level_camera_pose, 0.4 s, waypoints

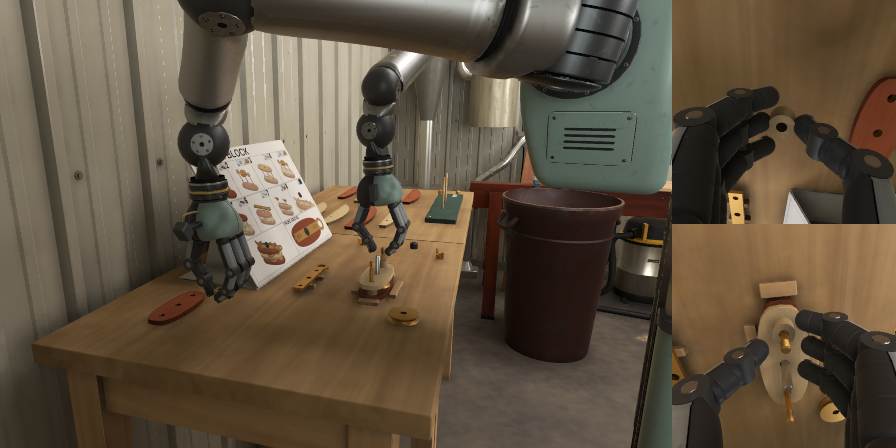R 94 282 947, 7 100 -3, 95 -7 -30, 25, tips 0 -21 145, 23 18 146, 0 21 147, -23 18 146. L -192 290 735, 4 100 -1, -95 4 32, 17, tips 0 17 145, 23 -13 146, 0 -18 147, -23 -13 145. Base. Camera 361, 0 24 97, 100 0 0
R523570487507600497595493470025t500500500i500500500m500500500r500500500 L452572434504600499405504532017t500500500i500500500m500500500r500500500 B500500500

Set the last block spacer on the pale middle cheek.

R526559498505600498595495469058t500482500i500520501m500516500r500520501 L476567445504600499405504532002t500495498m500506498
